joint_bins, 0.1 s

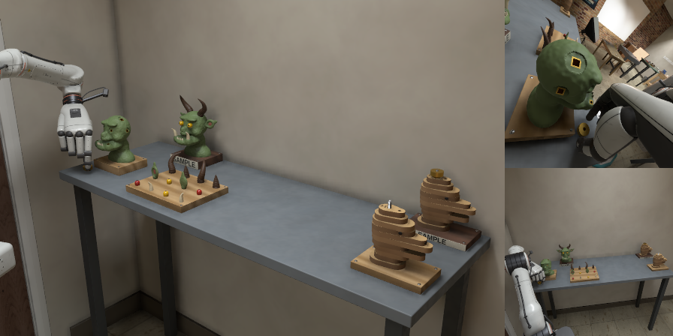R joints 0 31 78 -65 126 101, 583 -91 892, 0 0 -100, -80 -60 0, 26, tips 21 34 177, 22 99 178, 9 62 105, -14 57 94, -30 55 84. Torso joints 384. Base. Camera -921 -1177 1513, 89 30 -35, 31 -95 -1

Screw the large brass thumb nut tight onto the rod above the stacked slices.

128 128 129 129 126 130 48 128 128 128 128 128 128 128 128 128 128 128 128 128 128 128 128 128 128 128
